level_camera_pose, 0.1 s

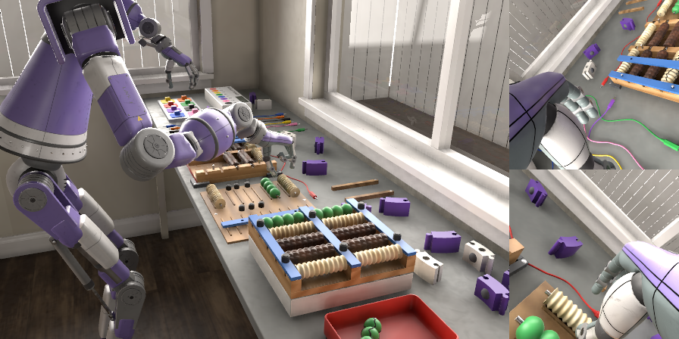R 76 542 1285, 24 97 2, 85 -22 47, 27, tips 15 18 125, 15 76 126, 6 44 74, -10 40 65. L -266 415 1755, 0 100 0, -98 0 20, 61, tips 15 -9 124, 21 -85 125, 4 -85 125, -12 -85 122. Base. Camera 611, 0 39 92, 100 1 0
R519636571524597502585478547027t500500500i500500500m500500500r500500500 L433604689500600500402500520061t500500500i500500500m500500500r500500500 B500500500

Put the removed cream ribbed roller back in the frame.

R521637571518598505592481534027r500500499 Lt500501500m500499499r500501501
